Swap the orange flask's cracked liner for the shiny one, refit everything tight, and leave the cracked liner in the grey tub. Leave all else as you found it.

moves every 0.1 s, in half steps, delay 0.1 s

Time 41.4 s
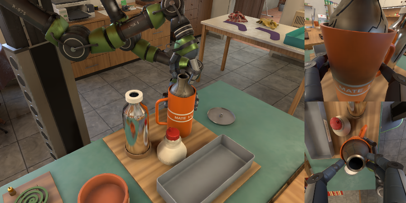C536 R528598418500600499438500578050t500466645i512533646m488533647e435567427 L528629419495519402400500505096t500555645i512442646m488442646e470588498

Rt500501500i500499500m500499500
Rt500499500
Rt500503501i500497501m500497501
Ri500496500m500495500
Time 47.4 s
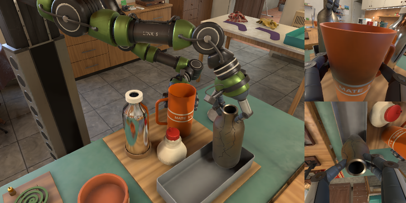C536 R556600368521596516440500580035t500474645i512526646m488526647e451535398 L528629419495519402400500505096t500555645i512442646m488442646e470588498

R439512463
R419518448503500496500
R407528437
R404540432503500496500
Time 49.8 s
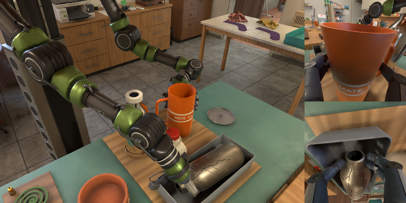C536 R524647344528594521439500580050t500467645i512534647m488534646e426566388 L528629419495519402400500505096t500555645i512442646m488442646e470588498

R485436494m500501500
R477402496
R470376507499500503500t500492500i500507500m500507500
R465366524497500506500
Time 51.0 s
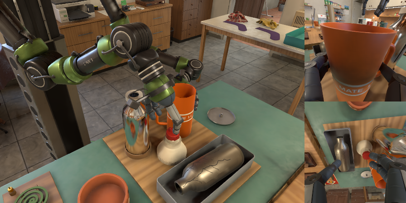C536 R508596362515598510439501579068t500457646i512542647m488542647e417579401 L528629419495519402400500505096t500555645i512442646m488442646e470588498

R415462612489498517500
R412482614491498516500
R420492600492498514500
R436498578493498513500
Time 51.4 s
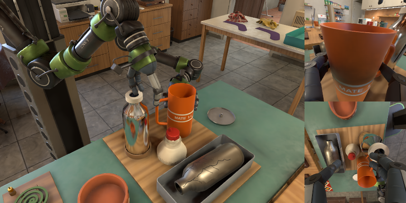C536 R494588380506600504438501578068t500457646i512542647m488542647e412584410 L528629419495519402400500505096t500555645i512442646m488442646e470588498

R459500550
R478502526498500505500
hold
hold
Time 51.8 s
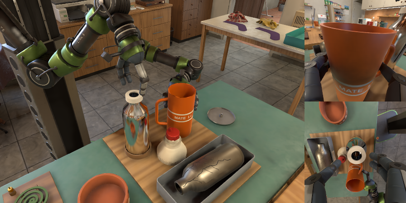C536 R486588391501600500437501578068t500457646i512542647m488542647e408587416 L528629419495519402400500505096t500555645i512442646m488442646e470588498

hold
hold
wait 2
R497516499
R497534499
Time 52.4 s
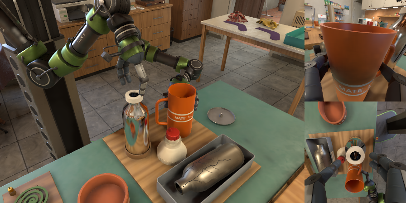C536 R486588391501600500438500578068t500457646i512542647m488542647e408587416 L528629419495519402400500505096t500555645i512442646m488442646e470588498

R497552499498500501500
R497558499t500504500i500496500m500496500
R497558499t500505500i500495500m500495500
R497550499500500500500t500502500i500498500m500498500
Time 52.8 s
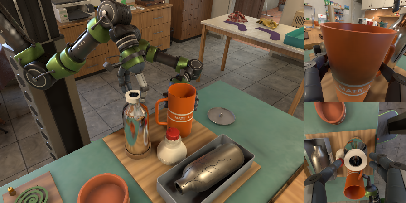C536 R486597391500600500438500578064t500459646i512540647m488540647e404589416 L528629419495519402400500505096t500555645i512442646m488442646e470588498

R497532499t500509499i500493499m500493499
Rt500504499i500497499m500497499
Rt500500499i500499500m500499500
Rt500503500i500497500m500497500
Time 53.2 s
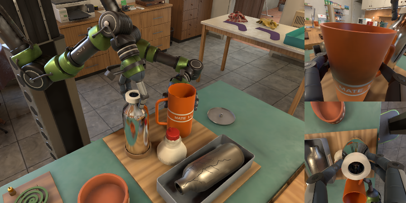C536 R486602391500600500438500578053t500465645i512535646m488535646e401590417 L528629419495519402400500505096t500555645i512442646m488442646e470588498

Rt500504501i500495501m500496501
Ri500495500m500495500
Rt500505500i500495500m500495500
Rt500505500i500495500m500495500
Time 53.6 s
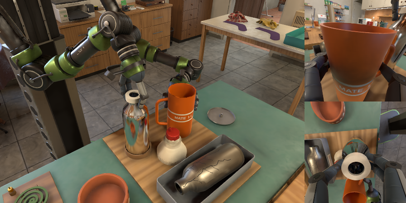C536 R486602391500600500438500578046t500468646i512531647m488531647e401590417 L528629419495519402400500505096t500555645i512442646m488442646e470588498

Rt500505500i500495500m500495500
Rt500505500i500495500m500495500
Rt500504499i500497499m500497499
Rt500512497i500491498m500492498
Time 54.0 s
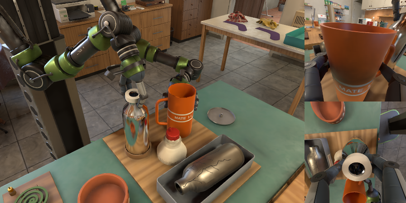C536 R486602391500600500438500578038t500472646i512527647m488528647e401590417 L528629419495519402400500505096t500555645i512442646m488442646e470588498

Rt500519493i500485496m500486496
Rt500521492i500483495m500484495
Rt500521492i500482495m500482495
hold
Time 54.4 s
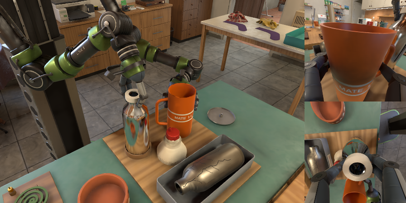C536 R486602391500600500438500578035t500475645i512527647m488527646e401590417 L528629419495519402400500505096t500555645i512442646m488442646e470588498

hold
R496480500
R496458500
R498428501
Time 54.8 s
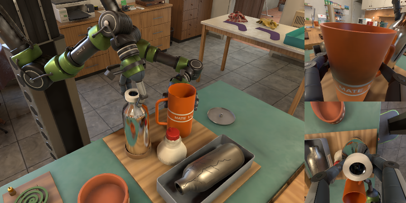C536 R485601391500600500438500578035t500475645i512527647m488527646e401590417 L528629419495519402400500505096t500555645i512442646m488442646e470588498

R503404501
R514384504498500496500
R527368508495500496500
R539362513493500495500
